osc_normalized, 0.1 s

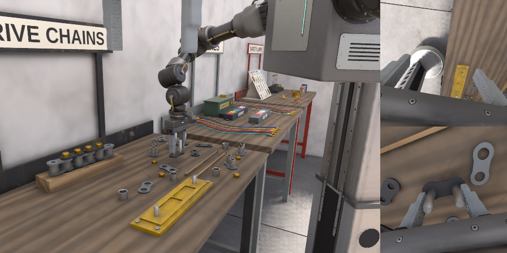R 390 -354 63, 0 0 -100, 63 78 0, 58. L 480 379 449, 0 0 -100, 77 -64 0, 110. Base. Camera 470 760 440, -11 -96 -25, -99 11 3

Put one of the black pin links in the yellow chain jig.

[0.032, 0.131, 0.016, 0.001, -0.001, 0.010, 0.12, 0.000, 0.000, 0.000, 0.000, 0.000, 0.000, -1.00, 0.000, 0.000, 0.000]
